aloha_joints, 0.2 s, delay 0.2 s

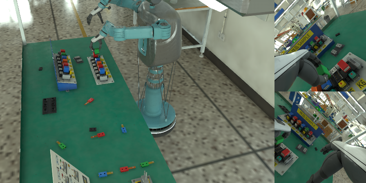R joints 62 74 -36 131 67 -88 49, 442 -320 1076, 0 0 -100, 100 0 0, 96, tips 15 -11 123, 21 104 124, 4 105 125. L joints 95 -8 -102 84 52 -82 98, 482 -118 936, -1 0 -100, -100 1 1, 31, tips 15 -25 124, 21 -70 125, 4 -71 125. Torso joints 307. Base. Camera 805 1888 1993, -26 -76 -59, -95 30 3
[1.659, -0.138, -1.775, 1.460, 0.910, -1.426, 1.706, 0.32, 0.015, -0.025, 0.124, 0.021, -0.070, 0.125, 0.004, -0.071, 0.125, 1.086, 1.289, -0.627, 2.280, 1.172, -1.529, 0.848, 1.00, 0.015, -0.011, 0.123, 0.021, 0.104, 0.124, 0.004, 0.105, 0.125, 0.307, 0.000, 0.000, 0.000]

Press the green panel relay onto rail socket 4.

[1.452, -0.174, -1.719, 1.354, 0.704, -1.442, 1.650, 0.16, 0.017, -0.044, 0.119, 0.020, -0.057, 0.122, 0.004, -0.064, 0.123, 1.084, 1.291, -0.627, 2.280, 1.172, -1.525, 0.848, 1.00, 0.015, -0.012, 0.123, 0.021, 0.104, 0.124, 0.004, 0.106, 0.125, 0.307, 0.000, 0.000, 0.000]
